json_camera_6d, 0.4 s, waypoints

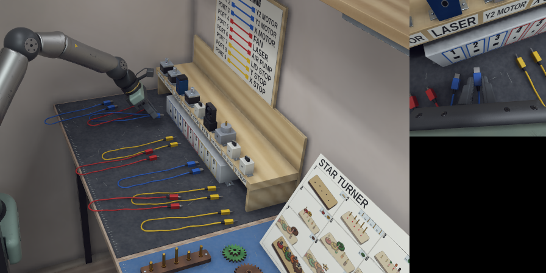R -184 -84 1930, 53 67 53, 15 54 -83, 15. Camera 1025, 4 -84 -54
{"arm": {"position": [-0.184, -0.084, 1.930], "rotation": [0.837, -0.514, -0.185, 0.147, 0.538, -0.830], "gripper": 0.015}}

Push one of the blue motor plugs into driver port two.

{"arm": {"position": [-0.164, -0.071, 1.927], "rotation": [0.788, -0.614, -0.033, 0.368, 0.514, -0.775], "gripper": 0.000}}
